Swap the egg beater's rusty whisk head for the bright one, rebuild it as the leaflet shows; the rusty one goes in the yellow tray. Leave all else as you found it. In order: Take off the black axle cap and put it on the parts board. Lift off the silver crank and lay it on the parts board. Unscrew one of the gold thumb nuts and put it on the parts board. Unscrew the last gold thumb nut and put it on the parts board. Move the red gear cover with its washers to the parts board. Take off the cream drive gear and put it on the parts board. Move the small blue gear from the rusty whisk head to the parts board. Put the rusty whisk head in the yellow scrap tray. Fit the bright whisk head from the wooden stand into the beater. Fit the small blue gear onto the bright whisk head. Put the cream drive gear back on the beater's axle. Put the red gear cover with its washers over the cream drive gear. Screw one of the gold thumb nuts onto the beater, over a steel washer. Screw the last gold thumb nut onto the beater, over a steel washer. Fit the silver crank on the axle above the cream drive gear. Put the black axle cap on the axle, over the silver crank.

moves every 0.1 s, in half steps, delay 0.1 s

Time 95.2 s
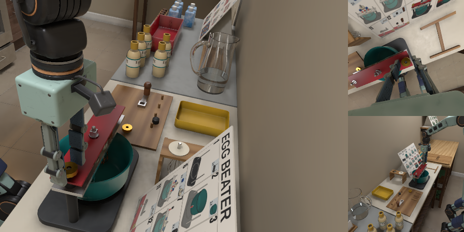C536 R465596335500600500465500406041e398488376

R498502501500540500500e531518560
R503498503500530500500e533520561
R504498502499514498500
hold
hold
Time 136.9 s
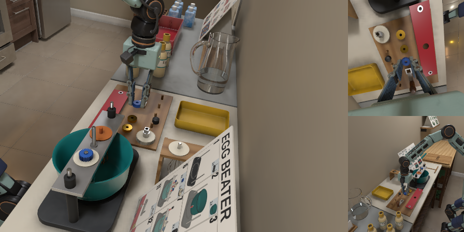C536 R486626433499600500401499516024e425511388

R500528500
R499520498
hold
R500504500
hold
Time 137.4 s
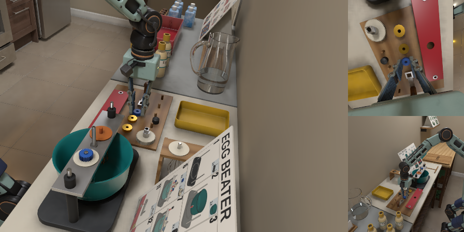C536 R486633434500600500401500516024e427515389

hold
R500502500
R500500500500500500516
hold
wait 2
R500496500
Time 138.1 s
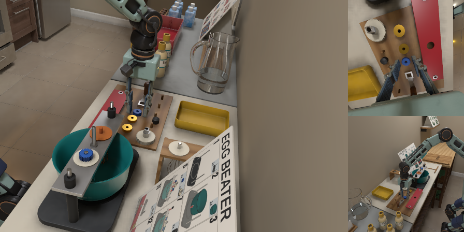C536 R486633434500600500401500516040e427515389

R500484500
R499466496500500500486
R496440483
R492416468
R488406451
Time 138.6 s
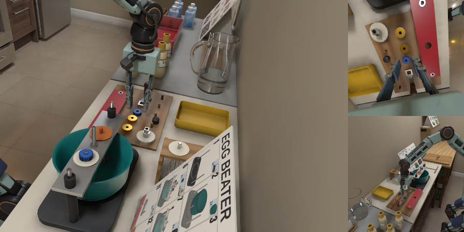C536 R486626432500600500401500516032e424511388

R484408440
R483412436
R481412433
R480418423
R479428416
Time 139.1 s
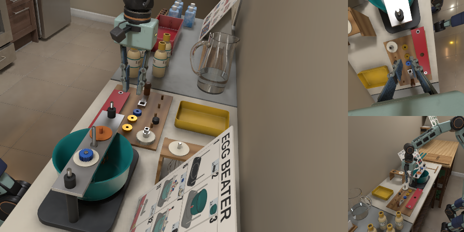C536 R482602417501600500401501516026e410496379

R477444407
R474460400
R472472394
R472480394
R474490397
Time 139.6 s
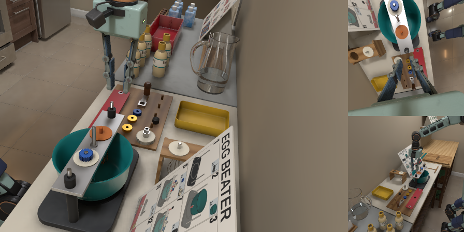C536 R476588391501600500401501516026e395488371

R479498409
R486512442
R493522472
R498518491e505506488
Re505504491
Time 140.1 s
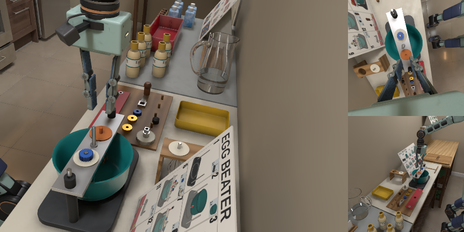C536 R471589372500600500401500516026e389486365

hold
hold
hold
hold
R501504502491500502500
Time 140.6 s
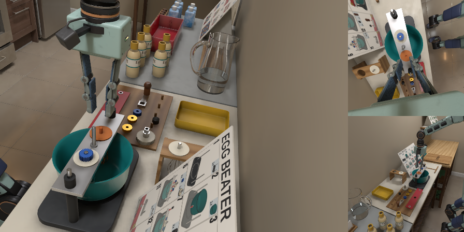C536 R471589371500600500401500516026e390486365

R500510503480500504500
R499522506460500508500
R501530507442500512500
R503534510432500512500
R504532507431500511500
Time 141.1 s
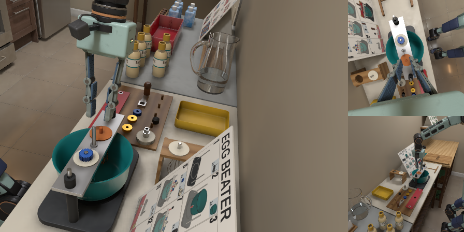C536 R471594373494594467401499516026e402491375

R502530506441500507500
R502530506460500505500
R501528502478500502500
R500522500493500501474
R498514501
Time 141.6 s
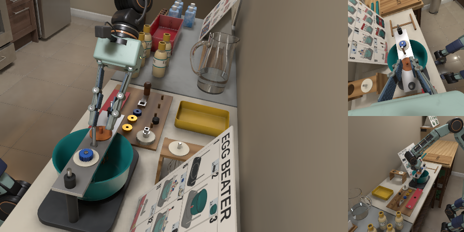C536 R472602374489575434401500516026e415500386

hold
hold
R500500500
hold
hold
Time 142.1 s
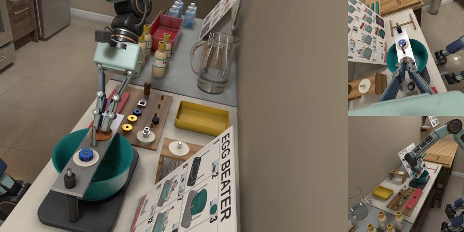C536 R471604374489574434401500516006e415501386

hold
R500488500
R500472500
R500448500
R499426498
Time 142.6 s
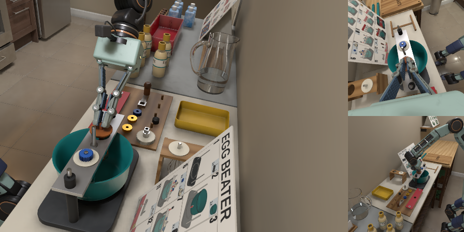C536 R472598374489574434401500516006e413498386

R499408498
R501400502
R510408510504504499500
R525428518513508497500
R549458534527514495500
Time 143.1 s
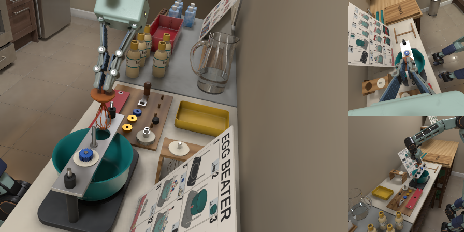C536 R473575375489577437402501518006e405493385

R572486549538520492500
R587502561544526487500
R589508564546528483500
R585516568546534477500
R583528572546540475500
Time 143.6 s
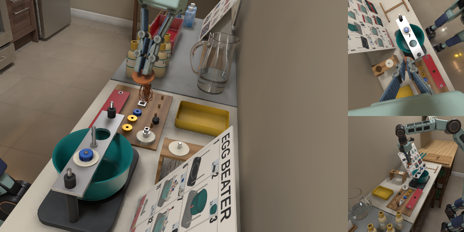C536 R493572390488595472408500539006e417502383

R575542575544548471500
R565554576540554467500
R555562576536558465500e478478474
R547566573532560463500
R546570574526564460500
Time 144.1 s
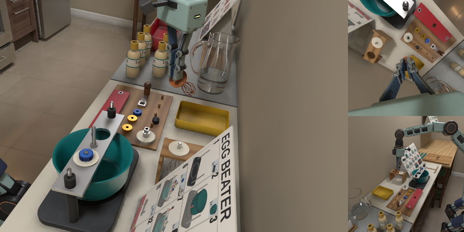C536 R512587412515598510441501581006e419504378

R543570571521564459500
R542568569515560459500
R538564565511556460500
R534556560506552464500
R530550555503548466500e489526634
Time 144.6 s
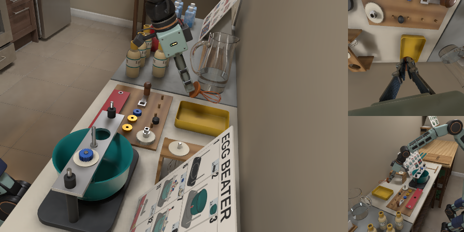C536 R522603427549587506487501599006e415501391

R528544549500542469500e488540632
R521532537500532474500e484542615
R513520528500522482500
R506508513500510490500
R501504504
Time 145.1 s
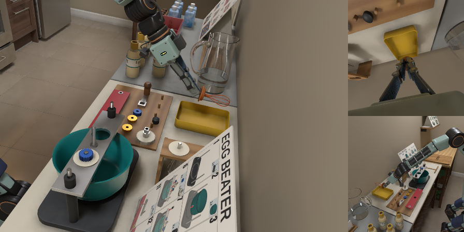C536 R527612437566574489517500598006e412511423

hold
hold
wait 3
R497500500
hold
hold
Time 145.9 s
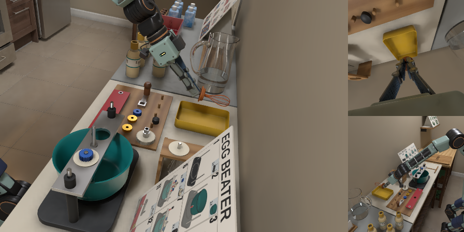C536 R527612437566574489517500599006e412511423

hold
R500512500
R497528500
R497554500
R497568503
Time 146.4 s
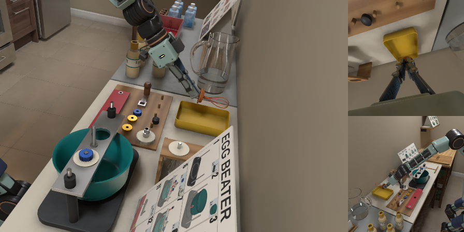C536 R527617437566574489517500599006e413514426

R498568501
R498554501
R499536498
R500522500
R500510500
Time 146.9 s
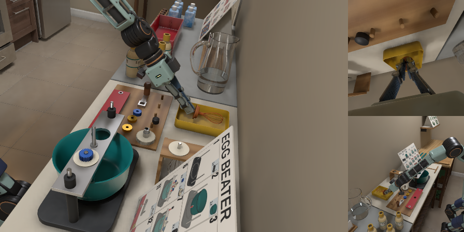C536 R526631437566574488517500598006e415522433

R500504500
hold
hold
R500500500500500500517
hold
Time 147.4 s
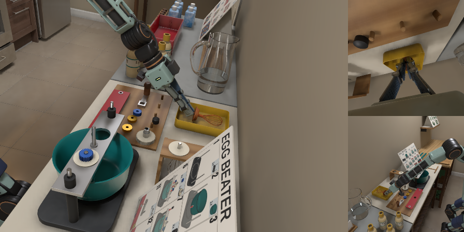C536 R526632437566574488517500598006e415523433

hold
hold
hold
hold
R498496501
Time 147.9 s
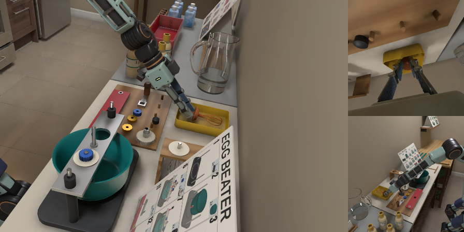C536 R526632437566574488517500598023e415523433

R497484500
R494470499500498500503
R491448492500492503500
R489434486499486508500
R491444474500474516500
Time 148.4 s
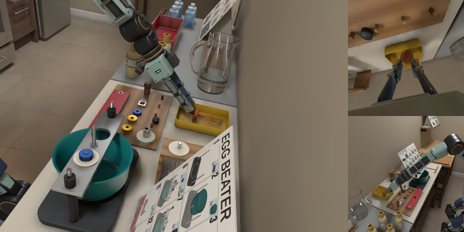C536 R524622436565576492512501599026e413513425

R492468465501464520500e532450354
R496478457501456523500e534468344
R493480457498452525500e533488345
R494482455495448525500e532508351
R495482450493442526500e531526365
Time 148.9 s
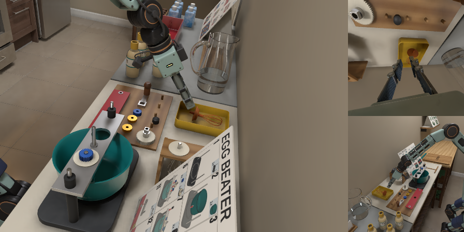C536 R523615427550586510477502597026e419506395

R493480441490436529500e531542386
R490476438486432530500e533554418
R492478437482428528500e537560451
R492478437479430525500
R490478435475430523500
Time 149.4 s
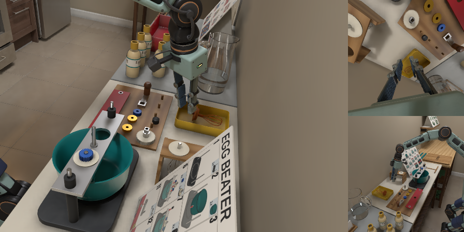C536 R521609411518597518425501566026e428516370

R490478435471430519500
R492478434467430514500
R491478432466430510500
R492476431465430505500
R494476433464430501500
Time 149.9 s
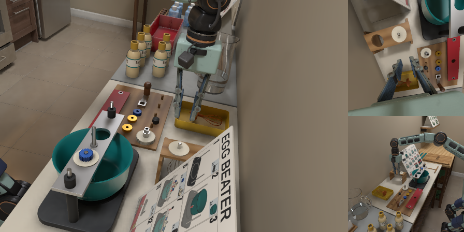C536 R519602392501600492400501500026e433525374

R496474433465430495500
R496478436468434493500
R494484443472442492500
R497494456480454491500
R498508473488472492500e477476478
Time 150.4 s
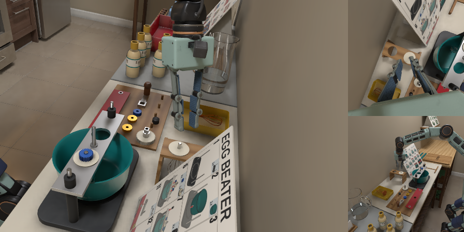C536 R518597377517594471414500449026e426513370

R501516489495488497500
hold
R500502500
hold
hold
R497510500
